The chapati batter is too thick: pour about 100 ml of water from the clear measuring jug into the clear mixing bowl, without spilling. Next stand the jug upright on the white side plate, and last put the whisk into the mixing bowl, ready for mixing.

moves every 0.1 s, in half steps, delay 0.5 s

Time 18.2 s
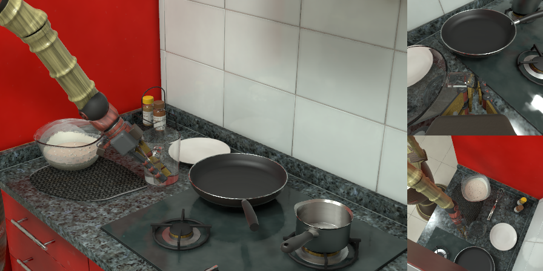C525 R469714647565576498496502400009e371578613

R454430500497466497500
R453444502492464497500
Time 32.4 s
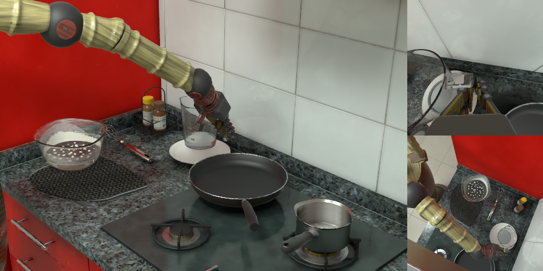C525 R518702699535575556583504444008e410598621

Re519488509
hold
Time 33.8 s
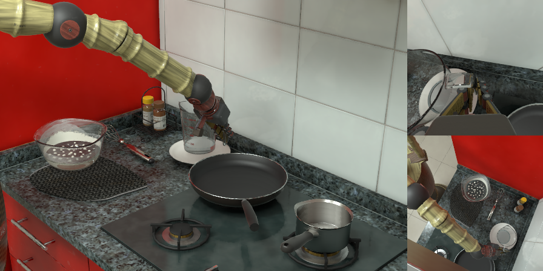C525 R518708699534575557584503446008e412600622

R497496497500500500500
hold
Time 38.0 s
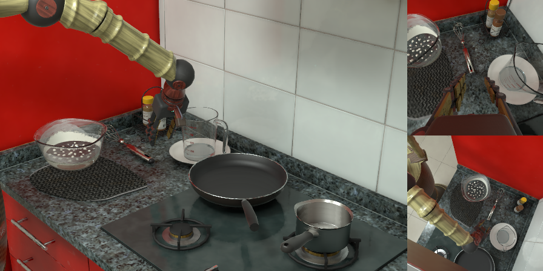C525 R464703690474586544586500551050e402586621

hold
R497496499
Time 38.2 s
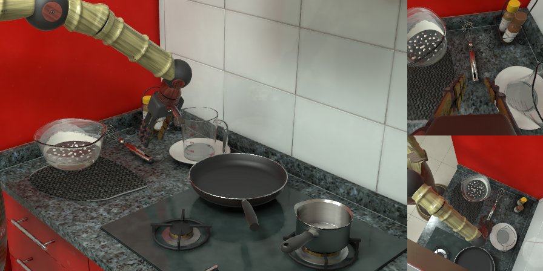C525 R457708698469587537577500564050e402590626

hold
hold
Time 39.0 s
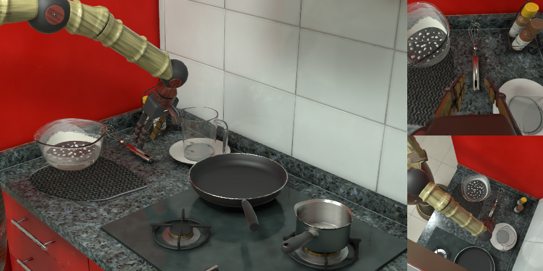C525 R456709700467587536574500567050e402591629

R486526512500500500494
R482542518500502500500
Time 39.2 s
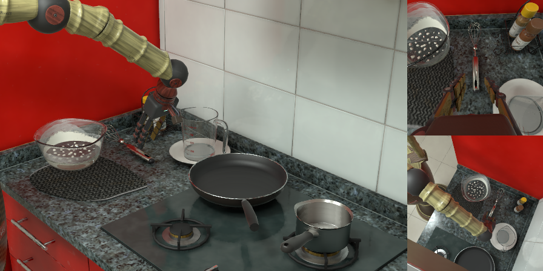C525 R456709700467587536574500567050e402592629

R481546521
R481540517
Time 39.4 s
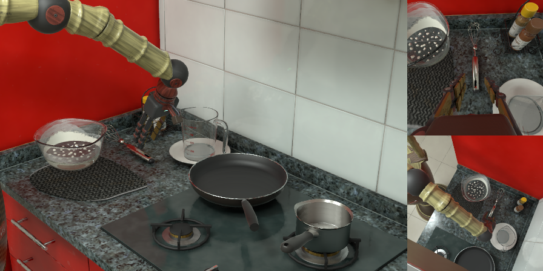C525 R456709700467587536574500567050e402592629

R486530512
R489520509
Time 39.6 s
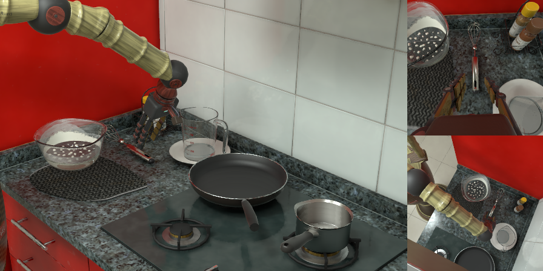C525 R454713702467587536574500567049e402594630

R490516506
R493508503
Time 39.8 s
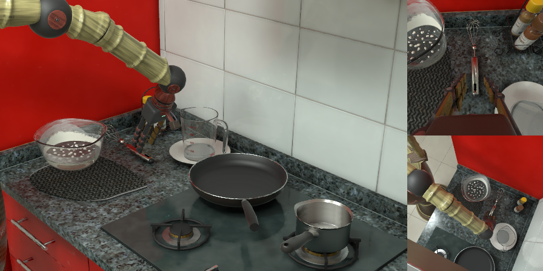C525 R453717704467587536574500567044e402597632

hold
R497498497500500500460
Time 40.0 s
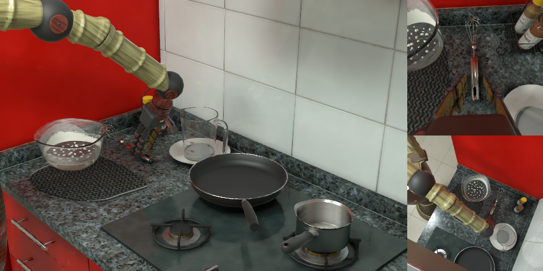C525 R452721706467587536575500567044e402599633

R497498497500500500460
R497498497502500499460
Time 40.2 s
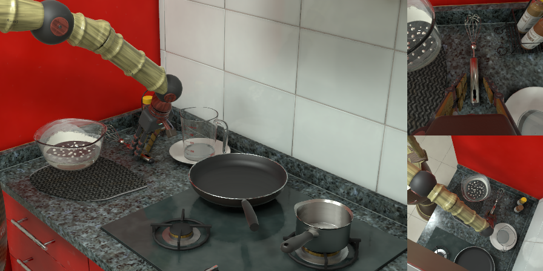C525 R451723707468587536575500567044e402600634

hold
hold
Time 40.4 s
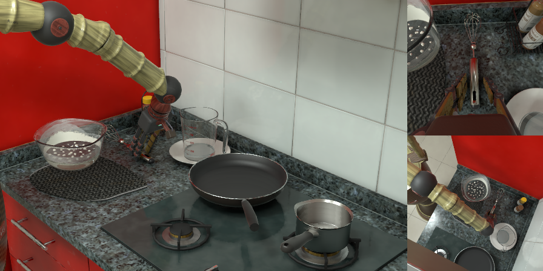C525 R451723707468587536575500567044e402601634

R499498498500502500461
R500498500
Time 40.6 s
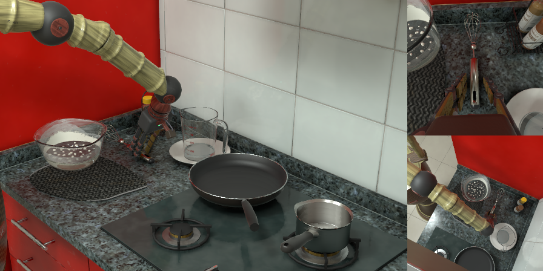C525 R451723707467587536575500567044e402601634

hold
hold
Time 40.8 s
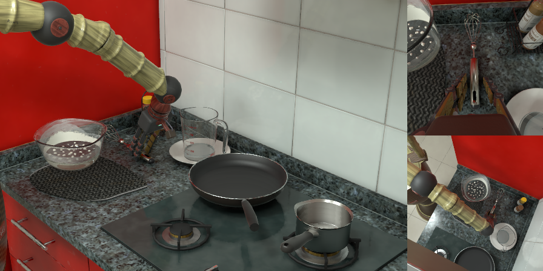C525 R450723707467587536574500567039e402601634

hold
hold
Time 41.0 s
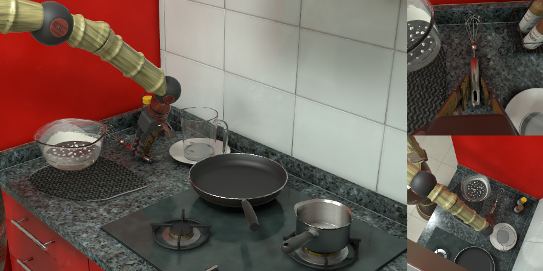C525 R450723707467587536575500566023e402601634

hold
R497480497
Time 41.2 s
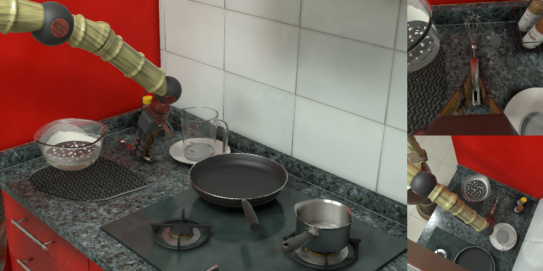C525 R451723707467587536575501566022e402601634

R497458497
R492434492499500498500
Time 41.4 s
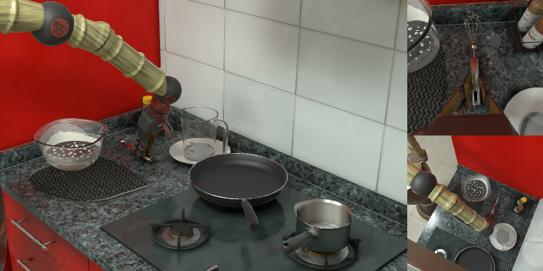C525 R451723707468587536575500566022e402601634

R486422482499500498500
R474414470498502496500
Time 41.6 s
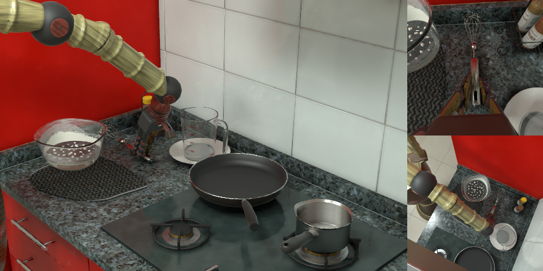C525 R451723707468587536575500566022e402601634

R467412457497506497500
R463408453494506496500e454430467
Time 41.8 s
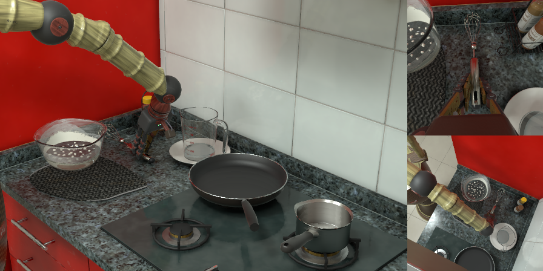C525 R451719707468587536575500566022e401598634

R461410449492506497500
R455418445490506496500
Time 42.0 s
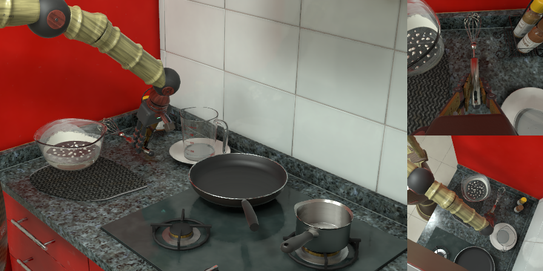C525 R450713706469588536575499566022e399592632

R451428440486506493500
R445440432483508490500
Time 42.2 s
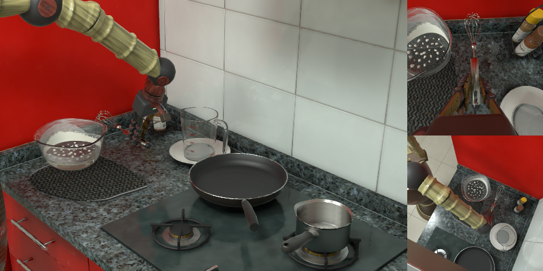C525 R446704702471589536577499564022e394583628

R442448424480508489500
R441452421479508487500
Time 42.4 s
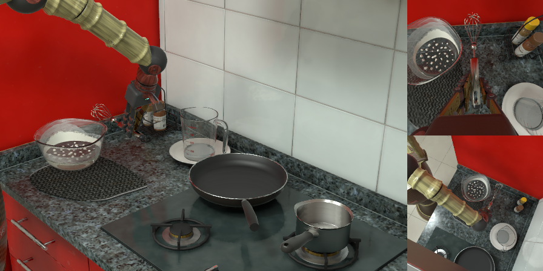C525 R443695697474590535578498562022e387575623

R442454423478510488500
R443456426475510487500
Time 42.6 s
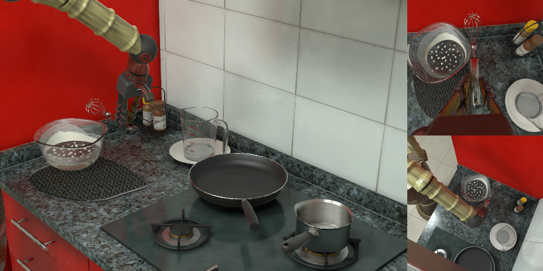C525 R438688691477592532580499560022e380566619

R447460431476508488500
R461468447481506491500
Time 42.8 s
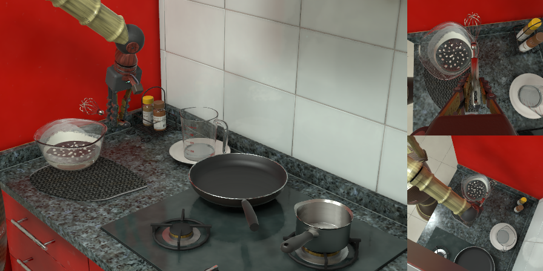C525 R432683683483595527582499558022e372559614

R473478461486504493500
R485488480492502497500
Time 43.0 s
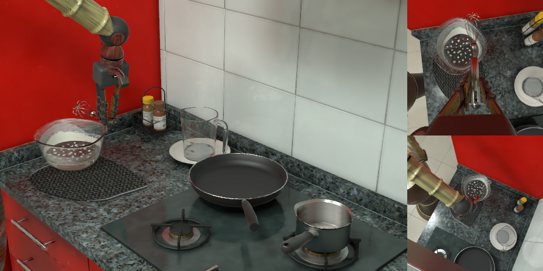C525 R426679675488597520584498555022e363553609

hold
hold
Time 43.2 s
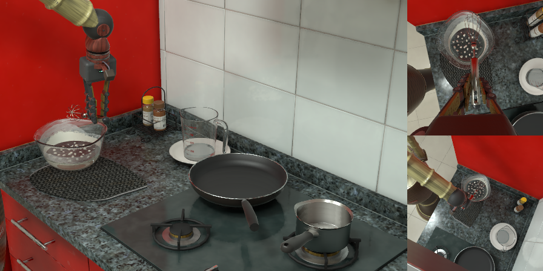C525 R420675668494599513585499552022e356549605

hold
R495510504497500497500
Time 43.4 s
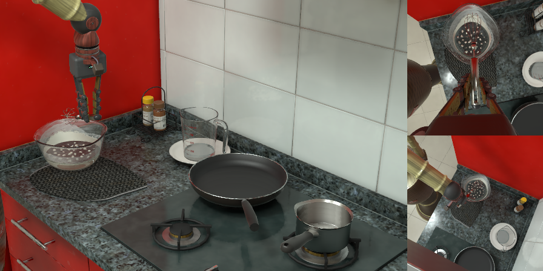C525 R417672664497600508586499551022e352547603

R489528511492500497500
R486552519489500494500
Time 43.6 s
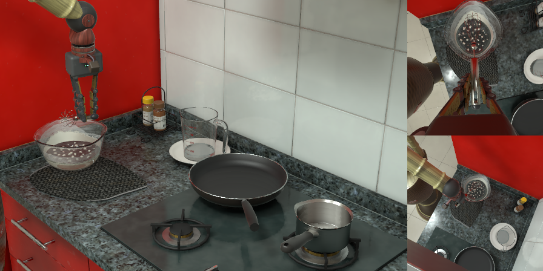C525 R417672664497600506586499551022e352546603

R487562525487500490500
R485560521490500491500
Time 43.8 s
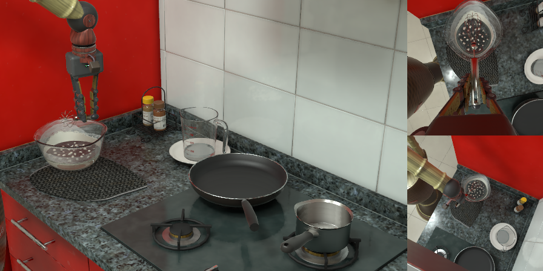C525 R417672664497600506586500550022e352546603

R485544517493500494500
R488532512497500497500
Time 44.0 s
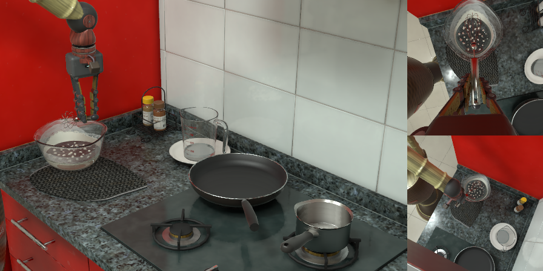C525 R416675665498600503586500551022e353547605

R489526511
R489524511
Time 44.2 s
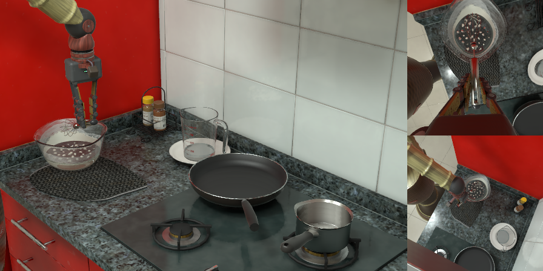C525 R415682668501600498586500550022e355550610

R491522510
R493512505
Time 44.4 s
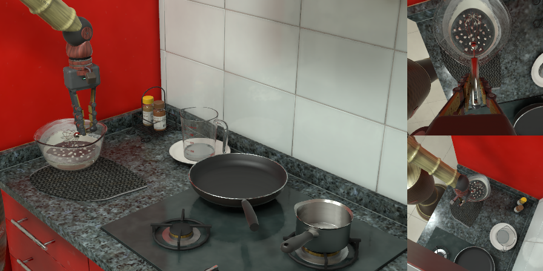C525 R414688670503600495586500550022e356552613

R496502500500500500500
hold
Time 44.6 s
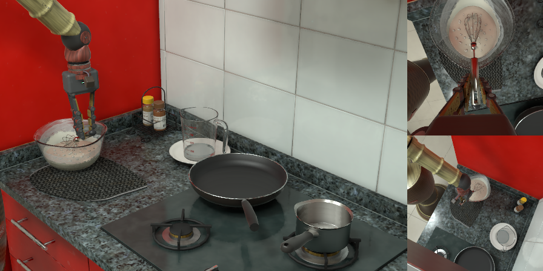C525 R413691671503600494586500550022e357554615

hold
hold
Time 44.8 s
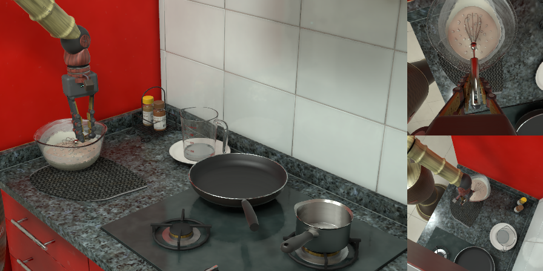C525 R412693673503600494586500550022e358555617

hold
R499498498
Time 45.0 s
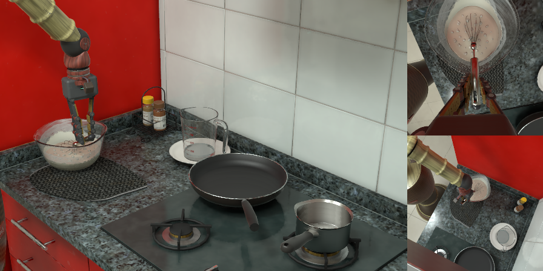C525 R412694673503600494586500550021e358556617

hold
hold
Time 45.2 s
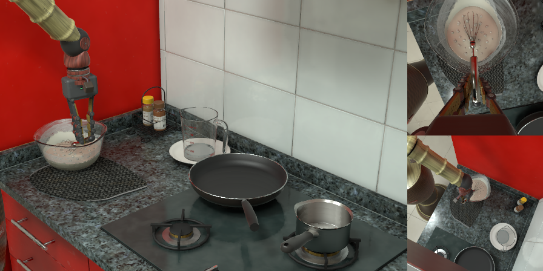C525 R412694673503600494586500551016e358556617

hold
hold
